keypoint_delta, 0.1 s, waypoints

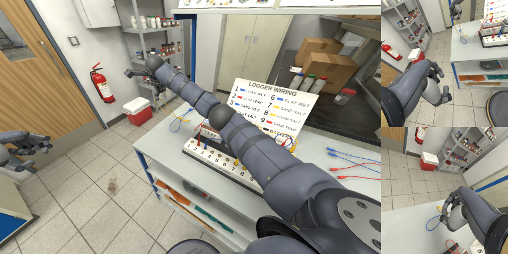R -174 341 595, -1 100 0, -26 0 96, 0, tips 17 39 107, 19 51 108, 6 45 63, -10 43 56, -22 41 51. L -446 327 218, 34 94 -4, -14 1 -99, 14, tips 17 -27 107, 17 -68 108, 6 -43 74, -10 -41 66, -21 -39 60. Base. Head -22 42. Camera 570, 0 67 74, 100 0 0

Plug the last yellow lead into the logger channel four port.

R530430520501500496499500504t503519487i504484487r500500500l500500500 L500501498498500497500500506t500500500m500500500l501500500 B500500500 E501500
